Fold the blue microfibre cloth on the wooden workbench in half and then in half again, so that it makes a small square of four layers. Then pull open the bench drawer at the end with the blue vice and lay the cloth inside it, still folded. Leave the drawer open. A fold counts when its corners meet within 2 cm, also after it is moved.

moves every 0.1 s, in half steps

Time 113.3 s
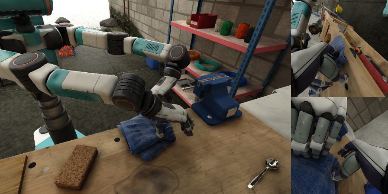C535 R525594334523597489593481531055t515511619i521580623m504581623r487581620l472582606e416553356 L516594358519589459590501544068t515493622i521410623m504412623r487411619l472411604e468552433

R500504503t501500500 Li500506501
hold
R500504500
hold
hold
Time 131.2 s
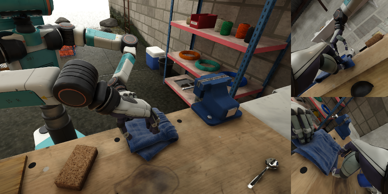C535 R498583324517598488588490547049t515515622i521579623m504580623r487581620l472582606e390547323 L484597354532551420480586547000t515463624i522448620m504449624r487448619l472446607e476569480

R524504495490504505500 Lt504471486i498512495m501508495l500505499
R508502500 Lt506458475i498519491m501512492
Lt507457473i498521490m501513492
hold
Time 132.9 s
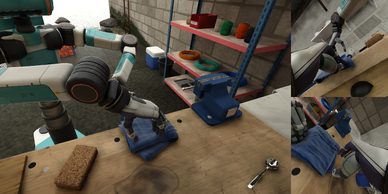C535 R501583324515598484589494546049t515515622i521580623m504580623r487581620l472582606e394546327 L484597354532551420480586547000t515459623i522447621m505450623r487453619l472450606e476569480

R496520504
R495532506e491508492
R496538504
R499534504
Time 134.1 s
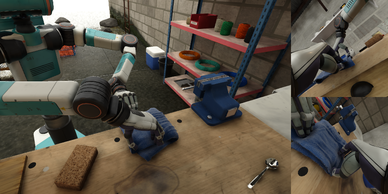C535 R501595325515598484589494546049t515515622i521580623m504580623r487581620l472582606e393551325 L484597354532551420480586547000t515459623i522447621m505450623r487453619l472450606e477569480

hold
hold
R501506499 L500500500
R500506497 L499500499
R500506497
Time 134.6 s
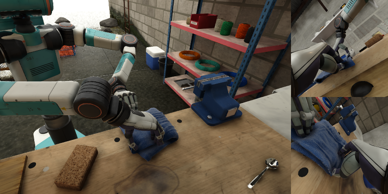C535 R501595325515598484589494545049t514515622i521579623m504580623r487581620l472582606e393551325 L484597354532551420480586547000t515459623i522447621m505450623r487453619l472450606e476569480

Rt501499500 L501500499
R499506499
Ri500502500
R500506500t500498500
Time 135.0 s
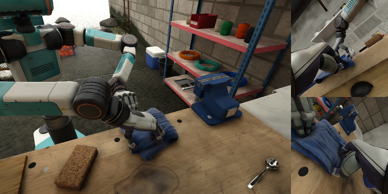C535 R501595325515598484589494546049t515516622i521580623m504580623r487581620l472582606e393551325 L484597354532551420480586547000t515459623i522447621m505450623r487453619l472450606e476569480

Rt500499500i500499500m500499500r500499500l500499500
Rt500503500i500495500m500495500r500495500l501496501
Rt500504500
Ri500495500m500495500r500494500
Ri500495500m500495500r500494500l500496501
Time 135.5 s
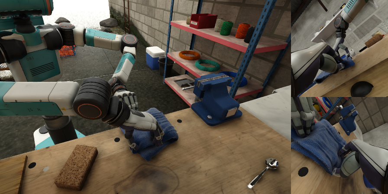C535 R501595325515598484589494546044t514517622i521578623m504576623r487577620l473579607e393551325 L484597354532551420480586547000t515459623i522447621m505450623r487453619l472450606e476569480

Ri500495500m500495500r500494500l500495501
Rt501503500i500495500m500495500r500494500
Rt501504500i500494500m500494500r500494500l500495500
Rt501505500i500494500m500494500r500494500
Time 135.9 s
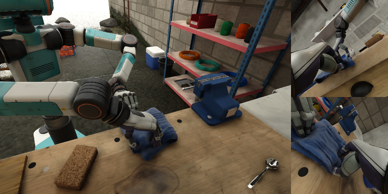C535 R501595325515598484589494545038t514519622i521574623m504571623r487568620l473573608e393551325 L484597354532551420480586547000t515459623i522447621m505450623r487453619l472450606e476569480

Rt501505500i500493500m500494500r500494500l500497500
Rt501505500i500492500m500494500r500494500l500495500
Rt500506500i500492500m500494500r500494500l500494500
Rt500506500i500491499m500494500r500494500 L499498501
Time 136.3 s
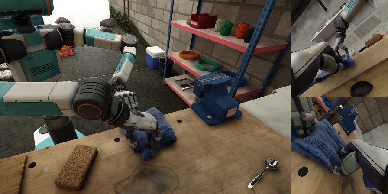C535 R501595325515598484589494545027t514523622i521568623m504564624r487561620l472567608e392551325 L484597354532551420480586547000t515459623i522447621m505450623r487453619l472450606e476569480

R499506499t501506500i501491499m500493500r500494500l500495500
R501506499t501506500m500493500r500494500l500496500 L501500501
Rt501507499m500493499r500494500l500496500
R500506500t501503499i500495499m500492499r500494499l500496500
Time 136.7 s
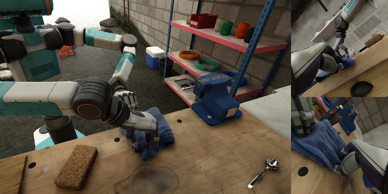C535 R501595325515598484589494546019t515526623i522562623m504558624r487554620l472562608e393551325 L484597354532551420480586547000t515459623i522447621m505450623r487453619l472450606e476569480

Ri500495499m500492499r500494499l500496500 L500500500
Ri500495499m500492499l500496500
Ri500495499m500492499l500495499
R497506497i500495499m501496499l500495499
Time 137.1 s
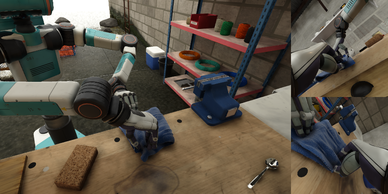C535 R501595325515598484589494546017t515524622i522559622m503553625r487548619l472557607e393551326 L484597354532551420480586547000t515459623i522447621m505450623r487453619l472450606e476569480

Rm501497498
Rt500505499i499499500m501496498l500499500
Rt501518495i499493498m501491496l500497500
Rt503532488i499485495m501487494l500496499
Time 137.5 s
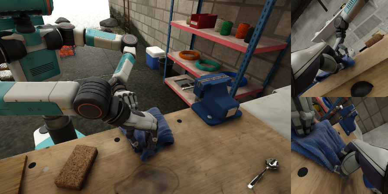C535 R501595325515598484589494546015t515525622i521558622m504552625r487548619l472553607e393551325 L484597354532551420480586547000t515459623i522447621m505450623r487453619l472450606e476569480

Rt506543479i499478491m502483491
Ri498478491
Rt506540479i498478490m503484492
hold
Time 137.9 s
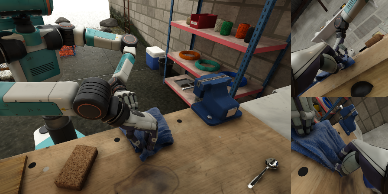C535 R501595325515598484589494546008t515530621i522556621m503552625r487548619l472549606e393551325 L484597354532551420480586547000t515459623i522447621m505450623r487453619l472450606e476569480

Rt506540479i498477490
hold
hold
Rt506541478
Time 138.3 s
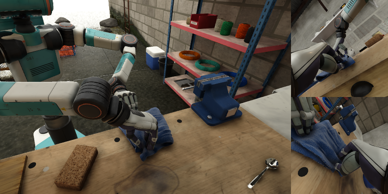C535 R501595325515598484589494546008t515531622i521556621m504553625r487548619l472549606e393551325 L484597354532551420480586547000t515459623i522447621m505450623r487453619l472450606e476569481

hold
R500506500 L500500500
R499506499 L500500497
hold
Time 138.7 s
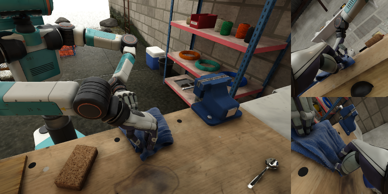C535 R501595325515598484589494546008t515531622i521556621m504553625r487548619l472549606e393551325 L484597354532551420480586547000t515459623i522447621m505450623r487453619l472450606e476569480

hold
hold
Ri498477489
hold
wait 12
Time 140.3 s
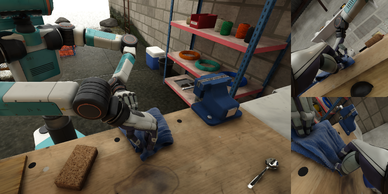C535 R501595325515598484589494545008t515531622i522556621m504553625r487548619l472549606e393551325 L484597354532551420480586547000t515459623i522447621m505450623r487453619l472450606e476569480

hold
R499500499 L499494501e501490499
R497492500 L497490500
R494484497 L494488497
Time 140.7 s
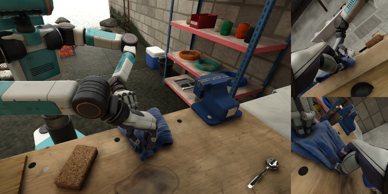C535 R500594324515598484589494545008t515531622i522556621m504553626r487548619l472549606e392551325 L483596353532551420480586547000t515459623i522447621m505450623r487453619l472450606e477567480

R493478496 L493488493
R490478496 L492488490
R487480496 L494488492
R487484496 L494490492
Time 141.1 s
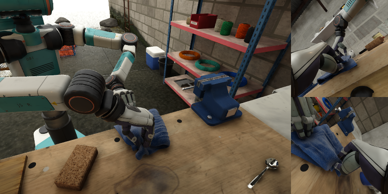C535 R498589323515598484589494546008t515531622i522556621m504553626r487548619l472549606e390549324 L482594352532551420480586547000t515459623i522447621m505450623r487453619l472450606e477566478

R487488496 L494492492
R491492498 L496494496
hold
R497498500 L499500499
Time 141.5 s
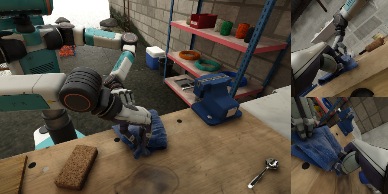C535 R497588323515598484589494546008t515531622i522556621m504553626r487548619l472549606e389548322 L481593351532551420480586547000t515459623i522447621m505450623r487453619l472450606e477566477

L499500499
R499500499
hold
hold
hold
